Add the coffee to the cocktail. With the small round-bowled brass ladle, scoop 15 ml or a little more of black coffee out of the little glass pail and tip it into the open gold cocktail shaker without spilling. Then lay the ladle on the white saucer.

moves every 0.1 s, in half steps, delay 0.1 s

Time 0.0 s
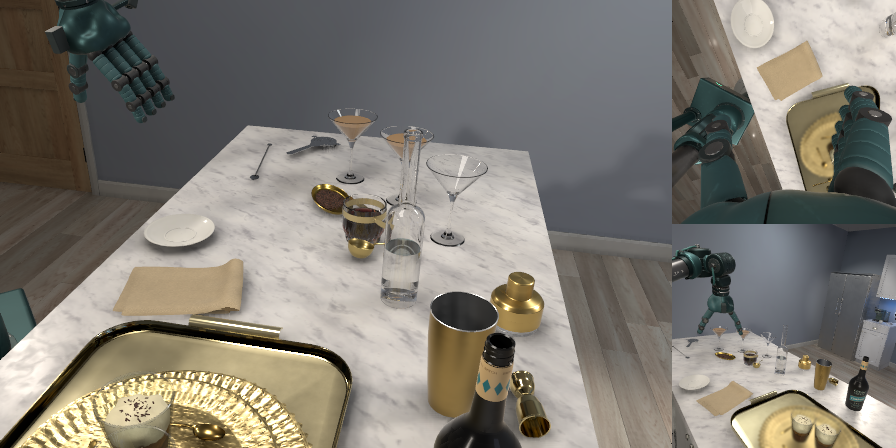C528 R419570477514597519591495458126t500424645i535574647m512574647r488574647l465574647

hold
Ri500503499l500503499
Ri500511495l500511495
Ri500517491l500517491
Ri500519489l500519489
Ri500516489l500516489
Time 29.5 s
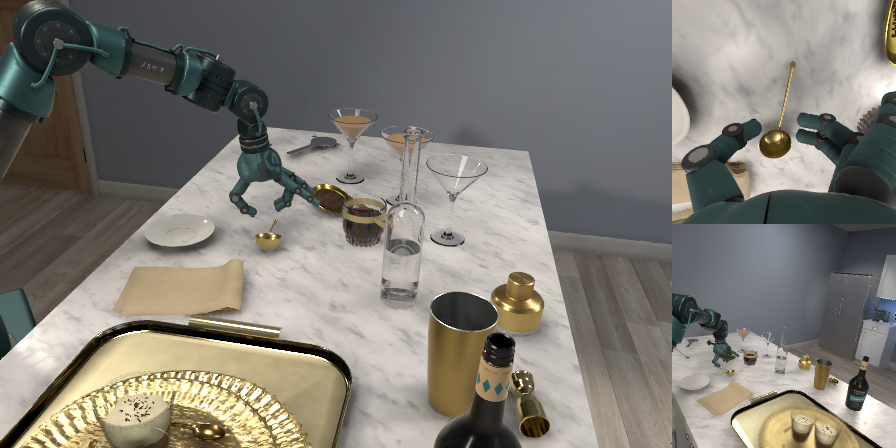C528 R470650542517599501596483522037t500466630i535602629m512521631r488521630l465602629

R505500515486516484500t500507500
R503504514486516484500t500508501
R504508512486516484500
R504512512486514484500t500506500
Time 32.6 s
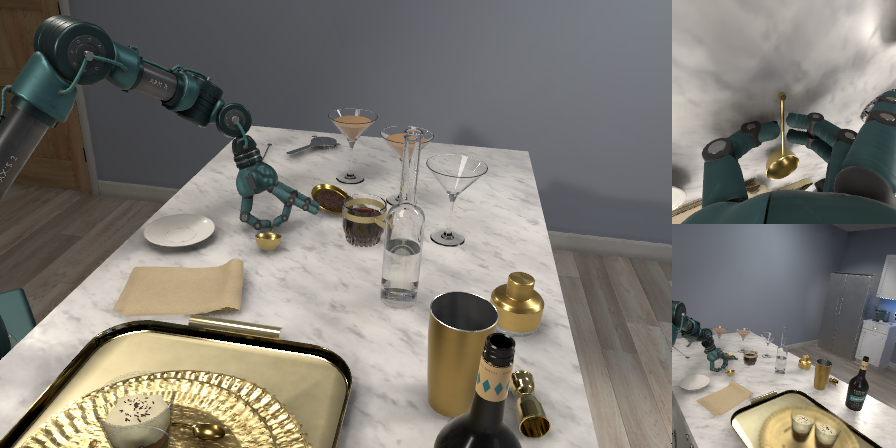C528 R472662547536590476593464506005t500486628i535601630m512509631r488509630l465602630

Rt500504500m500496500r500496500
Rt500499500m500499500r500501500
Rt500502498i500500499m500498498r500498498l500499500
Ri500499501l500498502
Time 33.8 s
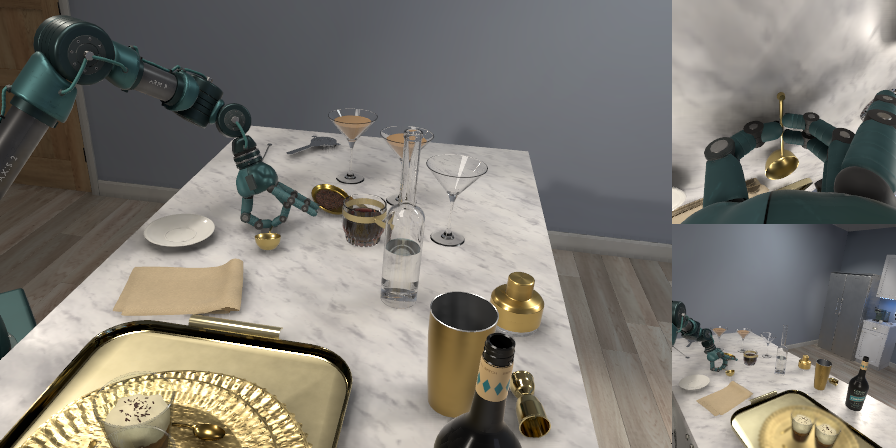C528 R473662547537590476593464506000t500488628i535598633m512506631r488506630l465596635

R500498500l500498501
R500488500
R500476500
R511464502506500501500
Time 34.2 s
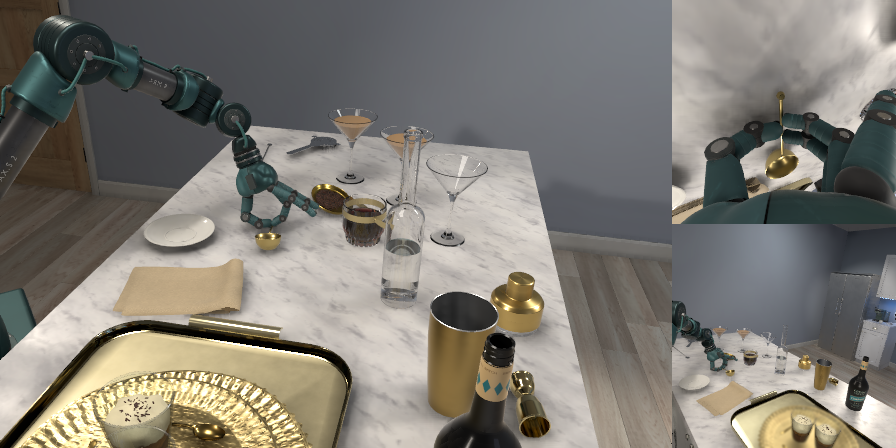C528 R473661547537590476593464506000t500489628i535598633m512505630r488505630l465594635

R525456506513500501500t500504498i500499501m500497499r500497499l500499501
R542444508521498501500t500505497i500498501l500498502
R551436509525498502500t500505497i500498502m500497499r500497499l500497502
R556434509527498503500t500505497i500498501m500496499r500497499l500496503
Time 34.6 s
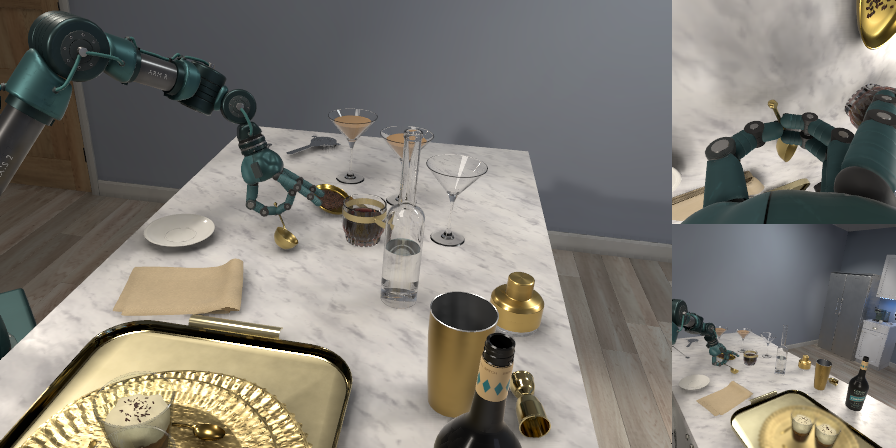C528 R478651549536592485593464503000t500490628i535596635m512504630r488503629l465593637

R551440509527498503500t500505497i500496503m500496498l500496503
R541452507522498502500t500506497i500495503m500495498r500497499l500496502
R527468505516498501500t500507496i500494504m500494497r500497498l500497502
R512484503i500495503r500496498l500497502
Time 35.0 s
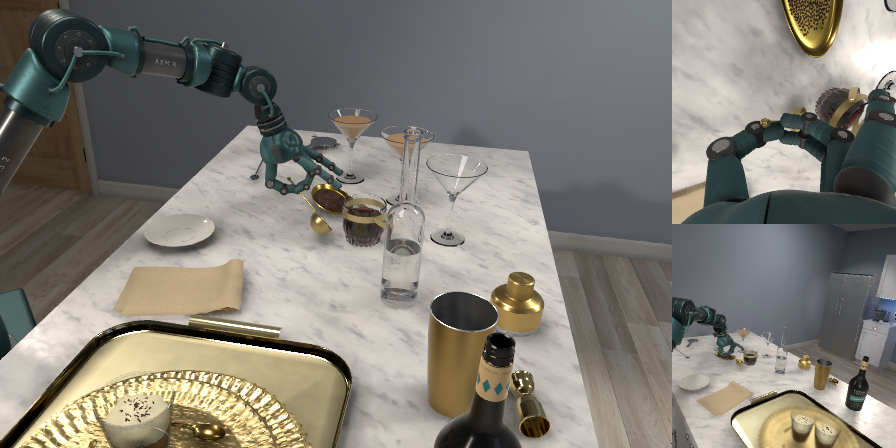C528 R488640550535594501594465498000t500491628i535592638m512504630r488501629l465588640

R504494500t500507496i500494503m500493497l500497502
Rt500508495i500495503
Ri500494503m500492496r500496497l500497501
hold
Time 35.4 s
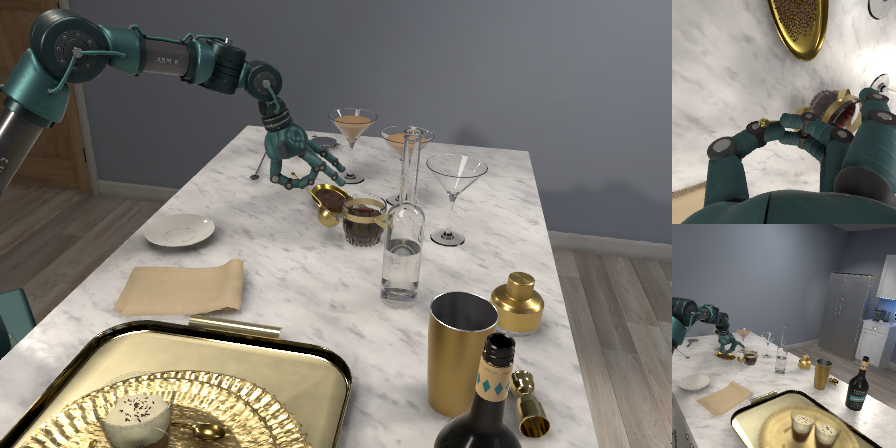C528 R489639551535594503594465498000t500491628i535586641m512504630r488501629l465585642

R494502499498500499500t500509494i500495502r500495497l500496502
R484508495496502500500i500496502m500492495l500496502
R472516492493506500500
R460524489487510501500i500498501r500495497l500497501
